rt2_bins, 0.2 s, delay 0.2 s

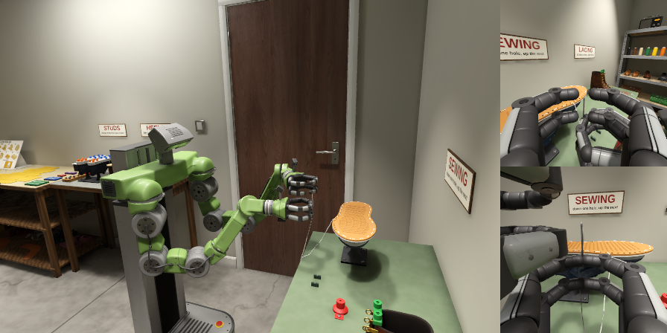R 666 17 1002, 99 14 0, 14 -99 0, 0, tips 18 -7 130, 18 5 131, -18 6 130, -18 -6 130. L 645 38 1075, 66 -75 0, -75 -66 0, 12, tips 19 14 131, 18 -14 130, -18 -14 131, -18 14 130. Base. Camera 890 -1037 1444, -40 89 -24, 92 40 -5

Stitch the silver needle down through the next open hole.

0 129 127 127 128 128 128 255 128 128 128 128 128 128 128 128 128 128 128 128 128 127 128 128 128 128 231 128 128 128 128 128 128 128 128 128 128 128 128 128 128 128
